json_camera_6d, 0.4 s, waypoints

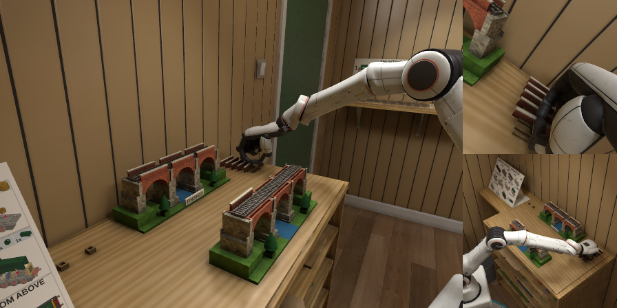R 71 40 1117, -19 89 41, -82 -37 43, 0, tips 25 55 154, 26 77 156, 9 62 98, -14 57 88, -30 57 79. Base. Camera 417, 2 -95 -32
{"arm": {"position": [0.071, 0.040, 1.117], "rotation": [-0.533, 0.251, -0.808, -0.824, -0.373, 0.427], "gripper": 0.000, "thumb": [0.025, 0.055, 0.154], "index": [0.026, 0.077, 0.156], "middle": [0.009, 0.062, 0.098], "ring": [-0.014, 0.057, 0.088], "little": [-0.030, 0.057, 0.079]}, "base": [0.000, 0.000, 0.000]}

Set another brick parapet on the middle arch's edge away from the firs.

{"arm": {"position": [0.072, 0.008, 1.079], "rotation": [-0.536, 0.251, -0.806, -0.822, -0.373, 0.431], "gripper": 0.000, "thumb": [0.025, 0.060, 0.152], "index": [0.026, 0.074, 0.155], "middle": [0.009, 0.063, 0.095], "ring": [-0.014, 0.059, 0.085], "little": [-0.030, 0.057, 0.077]}, "base": [0.000, 0.001, 0.000]}
